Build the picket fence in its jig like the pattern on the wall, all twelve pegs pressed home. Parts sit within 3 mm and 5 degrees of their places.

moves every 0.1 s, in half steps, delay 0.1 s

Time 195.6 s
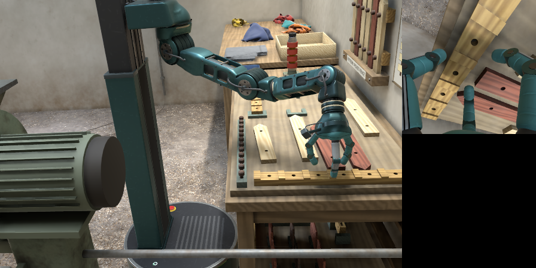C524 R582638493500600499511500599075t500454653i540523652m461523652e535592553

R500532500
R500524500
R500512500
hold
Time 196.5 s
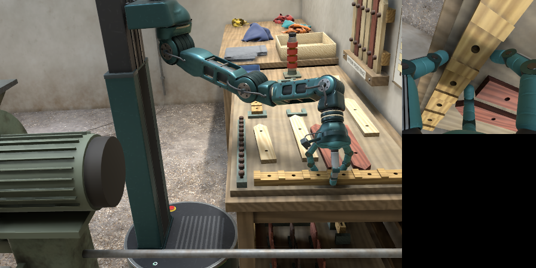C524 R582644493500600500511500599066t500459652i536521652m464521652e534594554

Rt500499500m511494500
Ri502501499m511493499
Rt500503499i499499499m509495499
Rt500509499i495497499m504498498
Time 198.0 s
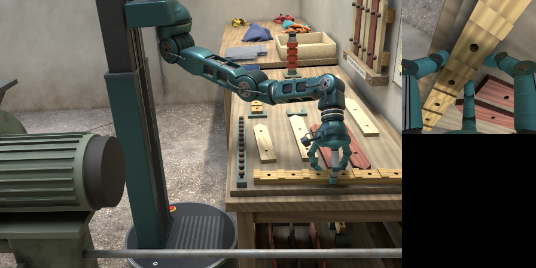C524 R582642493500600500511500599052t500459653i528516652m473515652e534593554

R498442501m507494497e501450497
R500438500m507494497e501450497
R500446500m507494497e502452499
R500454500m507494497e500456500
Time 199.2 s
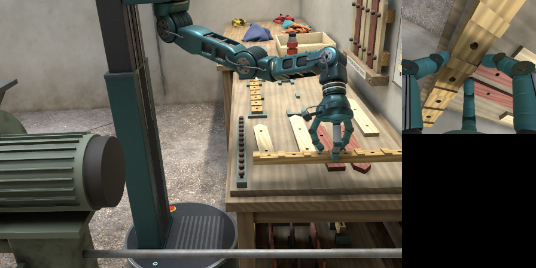C524 R582624493500600500511500599049t500460653i526515652m475514651e534574553

R503498561500484500500
R504500590500478500500
R502500610500472500500
R503500623501468502500
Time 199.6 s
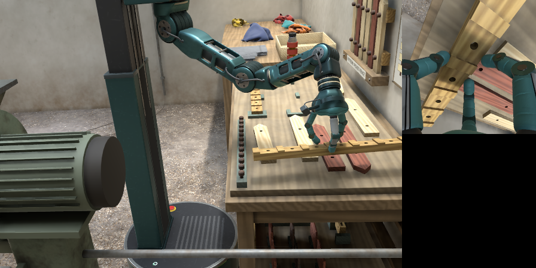C524 R582624507500600500498500600049t500460653i526515652m475514651e533588560

R505500628501468502500
R505500635501466502500
R505500635500466500500
R505500635502466499500
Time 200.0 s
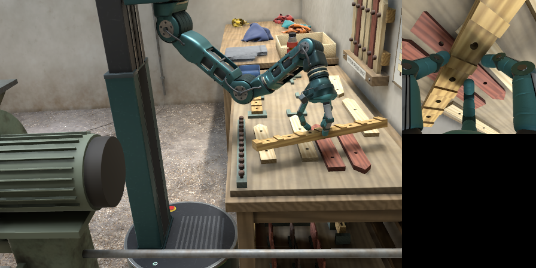C524 R583625535500600499474501596049t500460653i526515652m475514651e530603575

R504500633503466501500
R505500635501466502500
R507500634501466502500
R507500634502466499500
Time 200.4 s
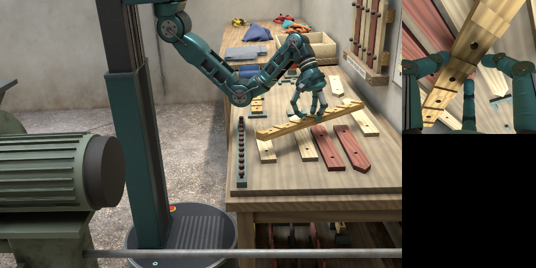C524 R584625564500600499450501587049t500460653i526515652m475514651e528611590

R506500632502466499500
R504502633500466500500
R504500633501466502500
R504500633503466501500
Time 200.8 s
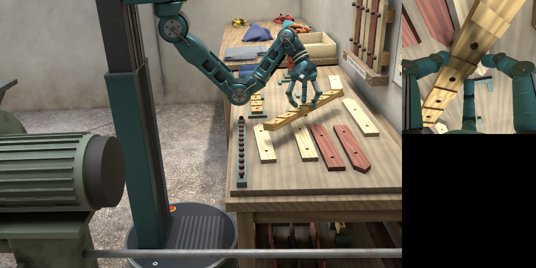C524 R585626593500600499430500571049t500460653i526515652m475514651e527615605

R506500632502466499500
R506500632502466499500
R506498630500466500500
R504500631500466500500
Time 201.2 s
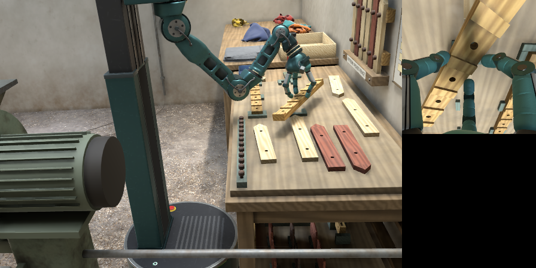C524 R586626621500600500414500551049t500460653i526515652m475514651e525615618

R504502633502466499500
R506502630502466499500
R505506628501466497500
R504516625501468497500
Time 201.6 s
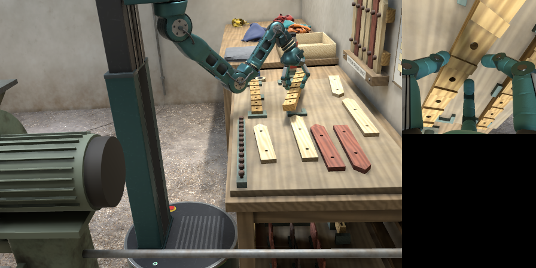C524 R587627650499600499404500528049t500460653i526515652m475514651e525612631

R502526614502470499500
R503536582502478499500
R502544546501488497500
R501532515
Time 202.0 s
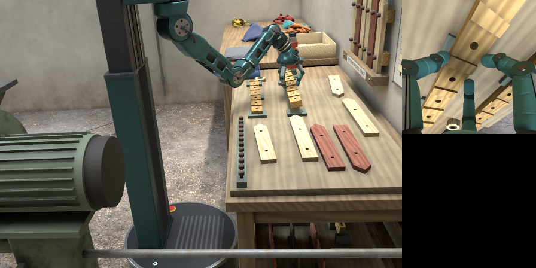C524 R587634671500600499400500509049t500460653i526515652m475514651e523609641

hold
R501498497
hold
hold
R499500498499500492500
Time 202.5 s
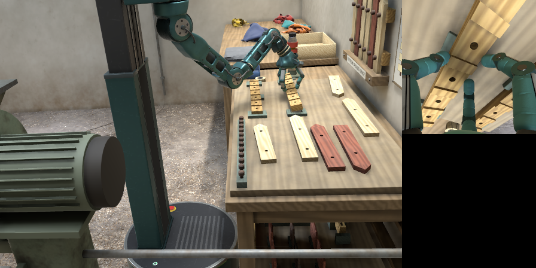C524 R587637672501600500400501508049t500460653i526515652m475514651e521610641

R497502499497500482500
R496508500498498484500
R496512501
R499510503
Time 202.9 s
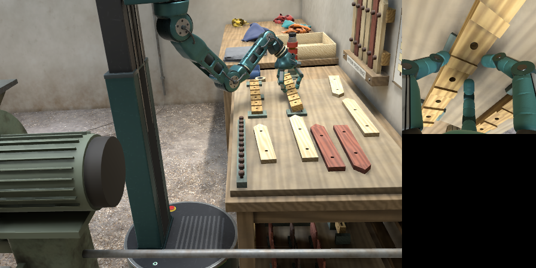C524 R587638672510600499401510507049t500460653i526515652m475514651e517614640

R502504506
R501504504502500499500
R499506503506500500500
R494504502
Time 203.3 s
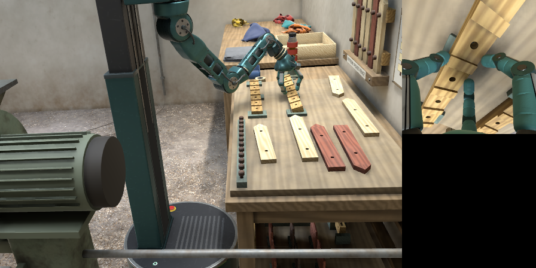C524 R587640672510599499401510507049t500460653i526515652m476514651e516615640

R493504503
R494504502501500504500
R501506502500500506500
R503508501500500506500
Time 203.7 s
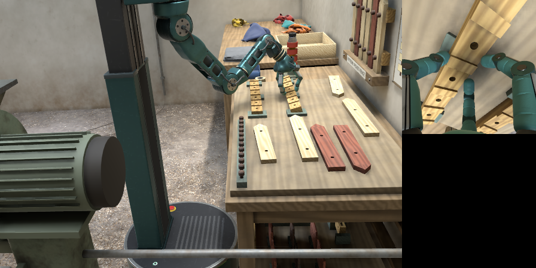C524 R586641673510600501401509508048t500460653i525514652m476514651e516615639

R503512501501500504500
hold
hold
R503500501500500500500
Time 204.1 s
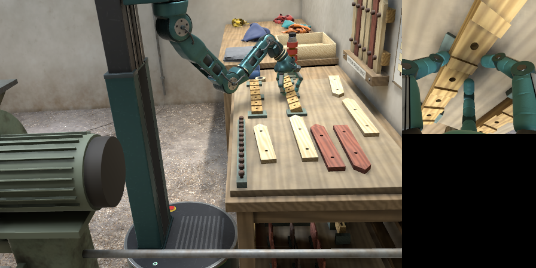C524 R586641673508600501401508508048t500460653i525514652m476514651e517615639

hold
hold
hold
R500498500500500500500
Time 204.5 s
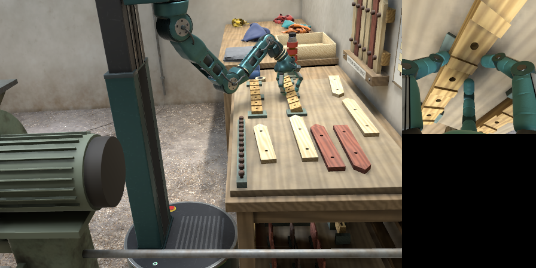C524 R587641673508600501401508508048t500460653i525514652m476514651e517615639

hold
hold
hold
R500500500
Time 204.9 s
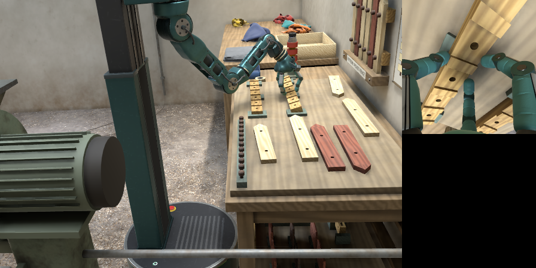C524 R587641673508600501401508508048t500459653i525514652m476514651e516615639

R500504500t500513497i495497497m505497497
R501510502501500502500t500507498i501501499m499501499
R503512501t500501500i508505501m491505501
Rt500499500i511506502m488507502
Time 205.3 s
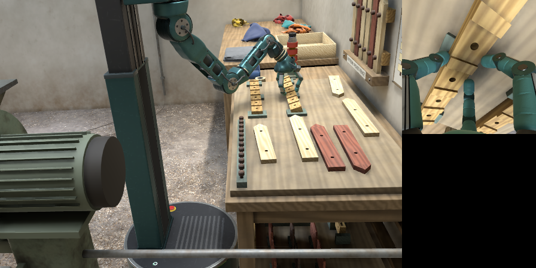C524 R587641673508600501401508508050t500459653i526515651m475515651e516615639

R500508500t500498500i511506501m489506501
R497506499501500502500i509505501m495503501
Ri504502500m498501500
Ri501500500
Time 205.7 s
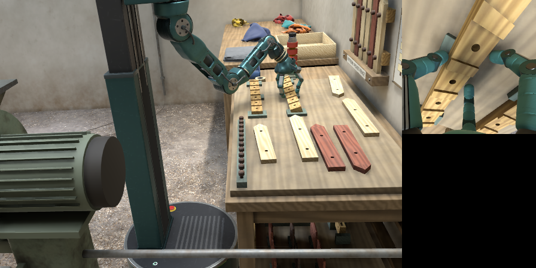C524 R587643673507600502401507508069t500457653i538522653m464521653e516615639

R500500500i498499500
hold
Rt500502500
hold
R502498499
Rt500502499
hold
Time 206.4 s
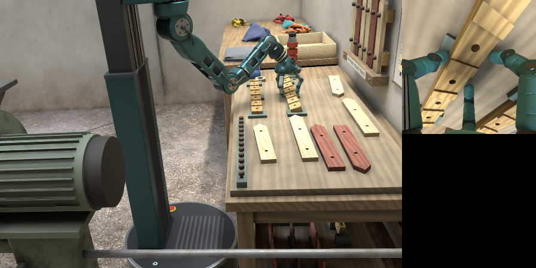C524 R587643673507600502401507508068t500457653i536521653m464521653e517615639

hold
R500496500
R500484500
R500468500
R500456500t500500501
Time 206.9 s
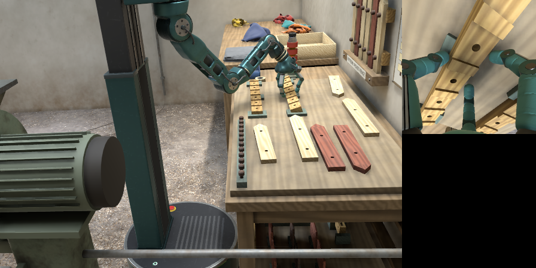C524 R587641673507600502401507508067t500459652i536521653m464521653e517614639

R500448500t500499501
R500444500
R500454500
R500478500
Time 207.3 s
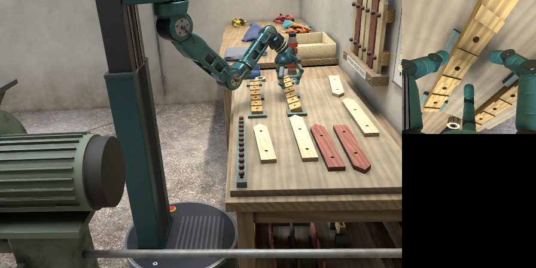C524 R587631673507600502401507508067t500458653i536521653m464521653e520611641

R500494500
hold
hold
Rt500503501m501499501
Rt500520503i498499504m502499504
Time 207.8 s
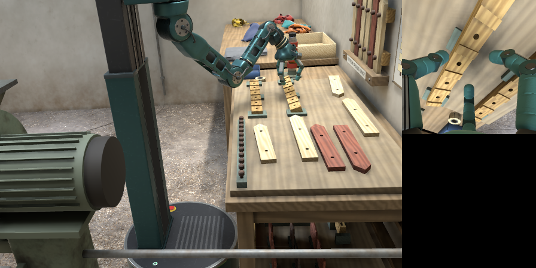C524 R587628673507600502401507508067t500458653i536521653m464521653e521610642

Rt500542500i487493508m513493508
Rt500559490i481489508m518489508
Rt500553482i486492505m514492505
Rt500533484i488493501m513493501
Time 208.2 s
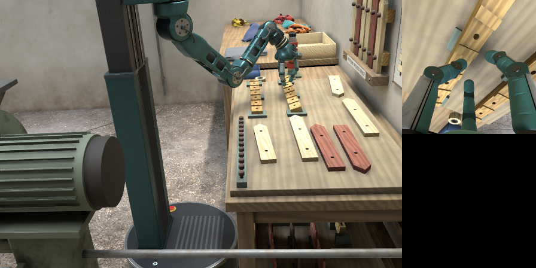C524 R587628673507600502401507508029t500498654i529517661m471517661e521610642

hold
Rt500506496i497498499m504498499
Rt500495503i490494492m507496493
Rt500484510i491495477m508495477
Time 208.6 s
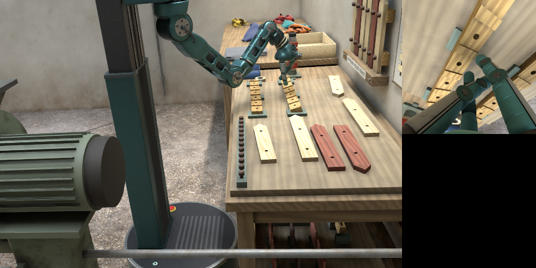C524 R587628673507600502401507508031t500531638i517510662m483510662e521610642

Rt500473513i501500459m499500459
Ri506504460m495503459
Rt500482508i508504475m493504475
Rt500485509i499499483m501499483
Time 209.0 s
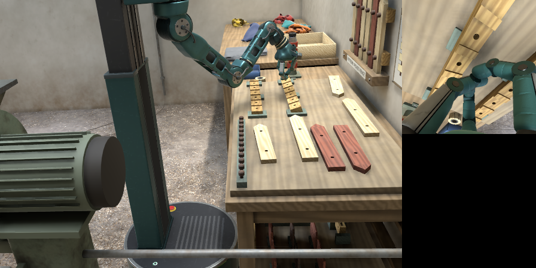C524 R587628673507600502401507508022t500523640i515509629m485509630e521610642

Rt500491504i503502497m497502497
Ri502501497m497502497
hold
R500496500
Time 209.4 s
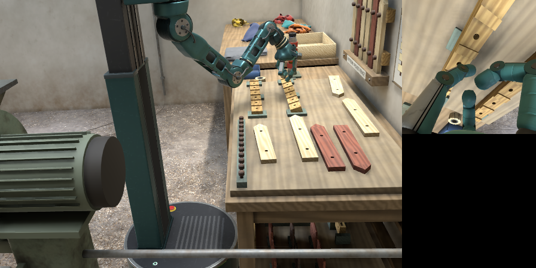C524 R587628673507600502401507508009t500502652i516509614m484509614e521610642

R511494500
R536496499499500503500
R566500499
R592500500
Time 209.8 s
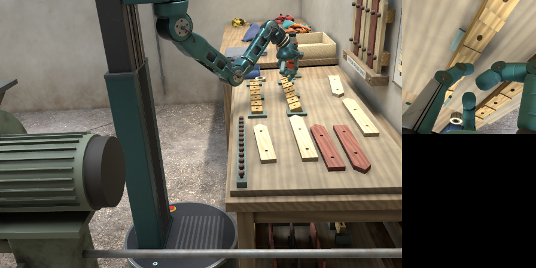C524 R590627673506600501400506508010t500500653i517510612m482510612e524607642

R608500498504500492500
R614498498511500479500
R616500497515500467500
R616506497516498462500
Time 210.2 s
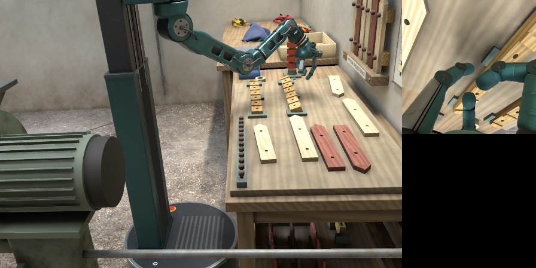C524 R612627673511599504401511508010t500500653i517510612m482510612e535596642

R614514498515500460500
R606528497513500461500
R580538498513500465500
R546544498511500472500
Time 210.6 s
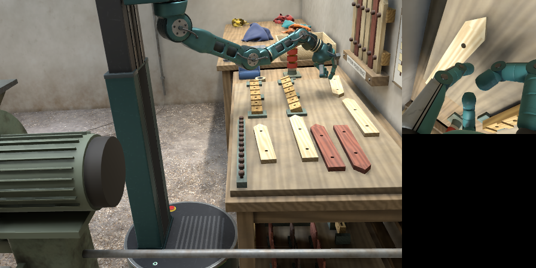C524 R637630673537592514407535510010t500500653i517510612m482510612e540591639

R518538502508500480500
R503522501
hold
hold
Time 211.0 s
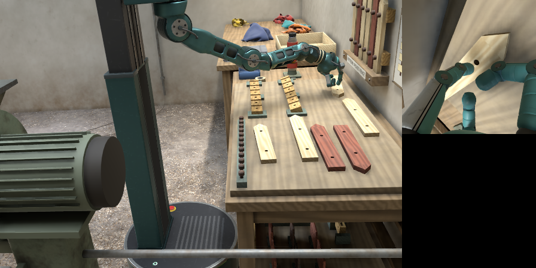C524 R643637673549585519413547512010t500500653i517510612m482510612e540592637

R498514501499498498500
R496528501
R498530501
R500522500
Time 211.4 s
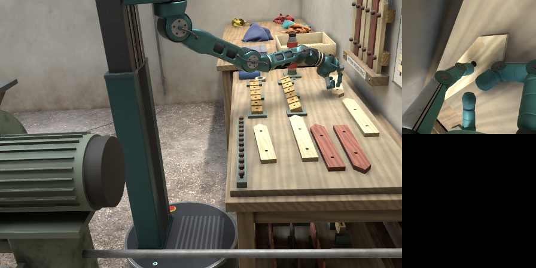C524 R643640673550585519413548511010t500500653i517510612m482510612e539593637

R500512500
R499506498
R495504491499502503500
R487504481498504507500t500500499
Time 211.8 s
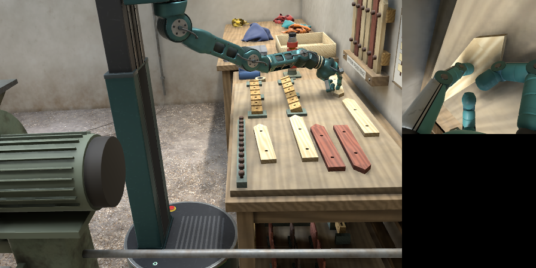C524 R643643673550585519413549511010t500500653i517510612m482510612e539592637

R476502464496508512500
R466502449494512517500
R461502442494512519500
R461500442495512521500t500501500
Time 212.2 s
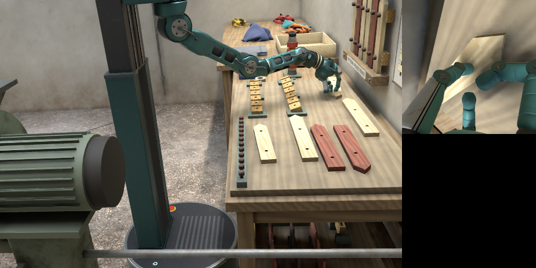C524 R638643666544589514411542515010t500499652i517510612m482510612e536599635

R462500444493510522500
R464502443493510522500
R463502441495510521500t500501500
R464502443495508521500
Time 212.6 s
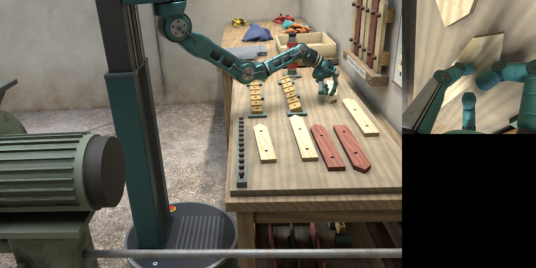C524 R630643654531595507407529521010t500500652i517510612m482510612e534603630

R463502441495508521500
R464502443497508520500
R464502443498508522500
R466502442498506522500
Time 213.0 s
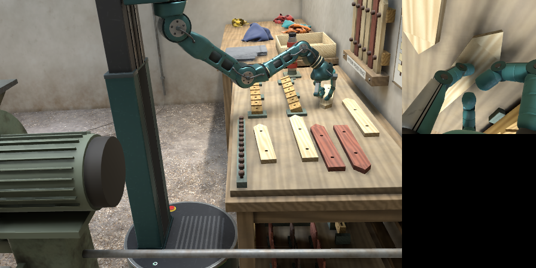C524 R621643641518598503405516526010t500501652i517510612m482510612e533606626

R472502453498504518500
R481502466498504511500
R489502483498502507500t500499501
Rt500498501
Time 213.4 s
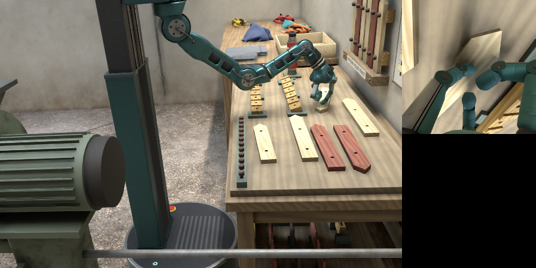C524 R615643631505600502405505529011t500501652i517510612m482510612e534606621

hold
hold
R495488510
R488472519t500498501
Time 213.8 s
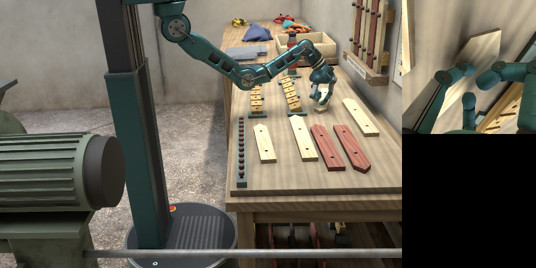C524 R614643631503600501405503530010t500501652i517510612m482510612e534606621

R492456518
R496448508
R500446500t500501500
R502452499
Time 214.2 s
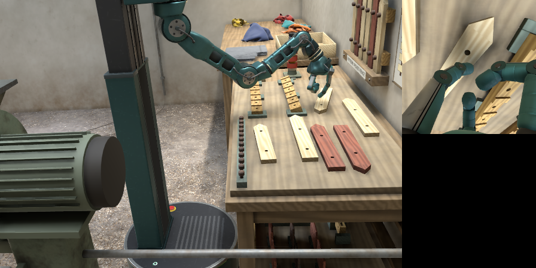C524 R612633633504600501405503530010t500499653i517510612m482510612e535605623

R502468499
hold
hold
hold
Rt500495501i501501504m500500504
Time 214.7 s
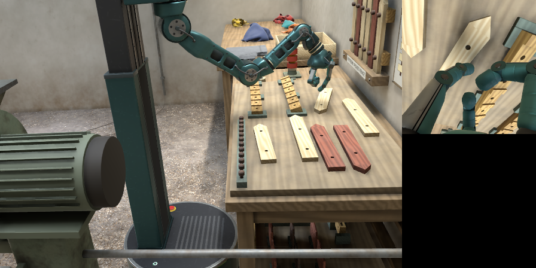C524 R612628633504600501405503530010t500500653i517510612m482510612e537602623

Rt500481506i509505522m492505522
Rt500450508i530517538m471517538
Rt500432501i544526534m456525534
Rt500440494i546527517m454526517
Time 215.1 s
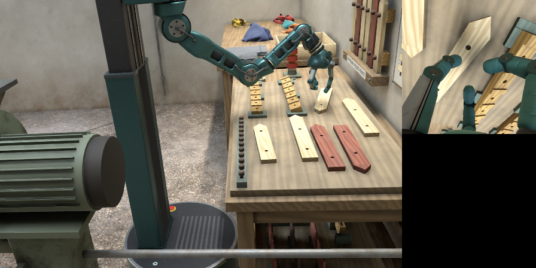C524 R612628633504600501405503530059t500466661i534520644m466520644e537602624

Rt500465492
Rt500484495
hold
hold
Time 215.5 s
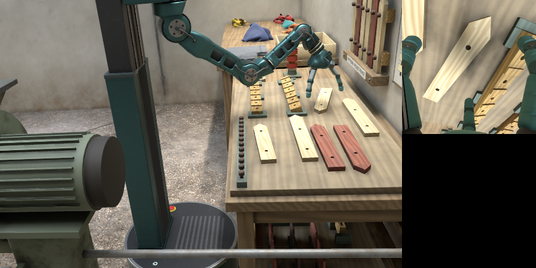C524 R612628633504600501405503530148t500417653i572542653m428542653e537602624

R500494500t500499499
R501490504t500504500i498499500m501499500
R512492526498504501500t500510500i493496500m506496500
R521500550499506503500t500512500i490494500m509495500
R529506572500510504500t500510499i491495499m509495499
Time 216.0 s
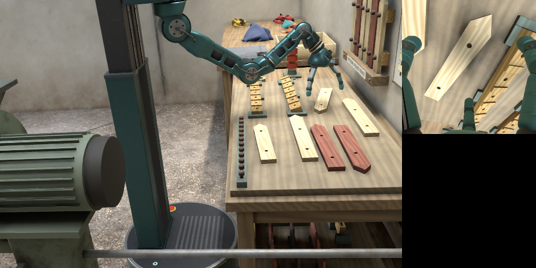C524 R613627635503600501405503531143t500421653i569540653m430540653e538600625

R532514580500510504500t500506499i491495499m508495499
R522528560499508503500t500505500i491495500m509495500
R511538530t500505500i489494500m510494500
R503528509500502500500t500506500i489494500m510494500
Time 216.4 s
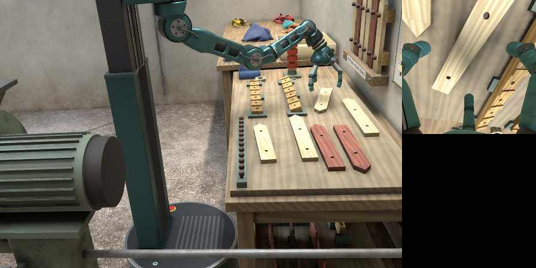C524 R619630650500600500407500537117t500432652i557533652m442534653e543589634

Rt500507500i490494500m510494500
Rt500508500i496497500m509495500
Rt500508500i496497500m504498500
Rt500508500m503498500
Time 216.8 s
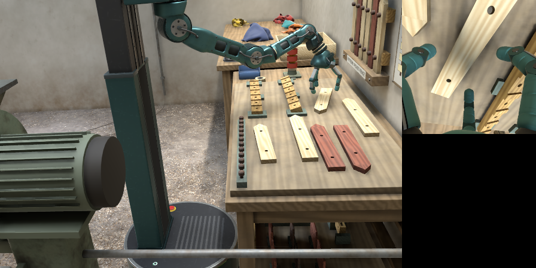C524 R619634651500600500407500538094t500440652i546526652m454527653e543589635

Rt500498500i499499500
Rt500501500i494496499m507496499
Rt500503500i499499500m501499500
hold
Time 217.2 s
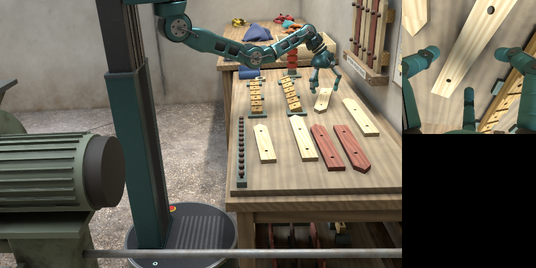C524 R619634651500600500407500538086t500444653i543525652m458524652e543589635

Rt500505500
R500514500t500503500
R499532498503500501500
R499542498
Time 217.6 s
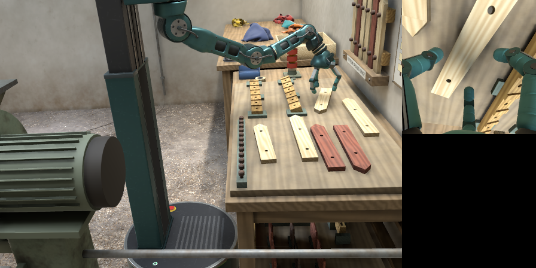C524 R620635651500600500407500538082t500450652i542524652m458524653e543589634

R500540500
R500532500
R500524500
R500514500
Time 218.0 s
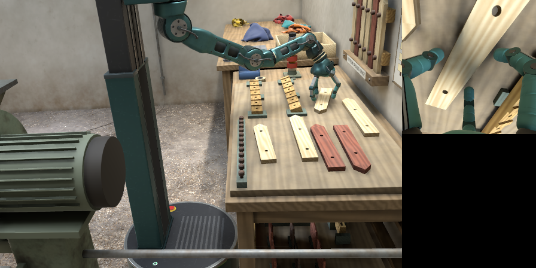C524 R619643651499600501407499537081t500450653i542524652m458524653e542591634

hold
hold
Rt500504500i497498500m503498500
R500500500t500510500i492495500m508495500
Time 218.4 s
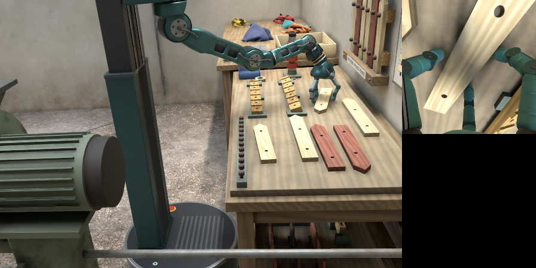C524 R619645651500600501407499538081t500451653i542524652m458524653e542591634

Rt500512500i490494500m510494500
Rt500512500i490494500m511494500
Rt500499500i501501500m511494500
Rm512493499
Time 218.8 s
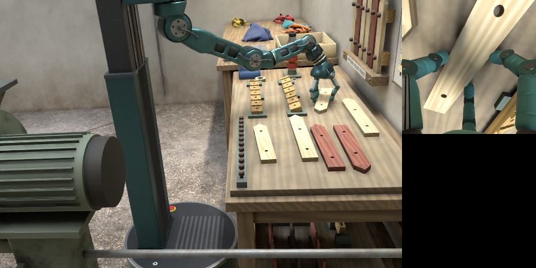C524 R619645651500600501407499538066t500458654i535520653m465520653e542591634

Rt500506499i496497499m503498499
Rt500513498i490494498m503498498
Rt500517496i486492496m506496496
Ri489493497m508494496
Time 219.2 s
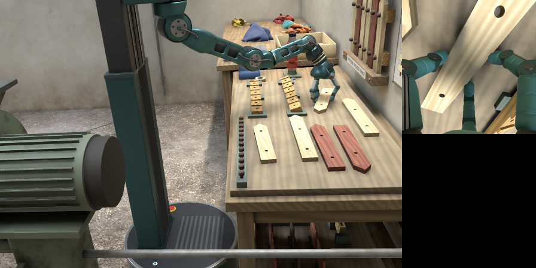C524 R619645651500600501407499537062t500457653i534520652m469518653e542591634

Rt500513497m507494497
Ri491494498m506495498
Ri492494498m506494498
Rt500514497i493494498m506494498
Ri493493498m505494498
R500490500i493493498m505493498
R500458500i493492498m505493498
